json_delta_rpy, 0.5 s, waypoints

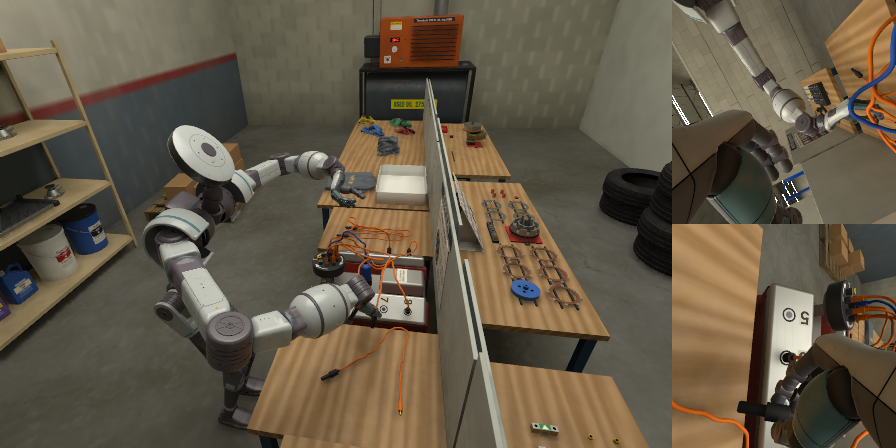R 749 -108 128, 59 24 -77, -64 72 -26, 11, tips 20 40 153, 34 73 156, 8 69 154. L 646 211 452, 86 -49 -15, 50 87 0, 44, tips 21 -26 153, 34 -91 154, 9 -91 154. Base. Camera 809 -1121 1148, -16 84 -52, 99 16 -4

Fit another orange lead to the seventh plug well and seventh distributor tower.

{"right": {"position": {"x": 9.6, "y": 13.4, "z": 23.1}, "rotation": {"roll": 19.7, "pitch": -3.4, "yaw": -17.7}, "grip": 0.00, "thumb": {"thumb_x": 4.4, "thumb_y": 30.5, "thumb_z": -11.8}, "index": {"index_x": -3.7, "index_y": -18.9, "index_z": -7.1}, "middle": {"middle_x": -0.6, "middle_y": -12.5, "middle_z": -6.0}}, "left": {"position": {"x": -0.2, "y": -0.1, "z": -0.1}, "thumb": {"thumb_x": 0.1, "thumb_y": -0.6, "thumb_z": 0.0}}, "base": {"forward": -0.1, "left": 0.1, "turn_left": 0.0}}
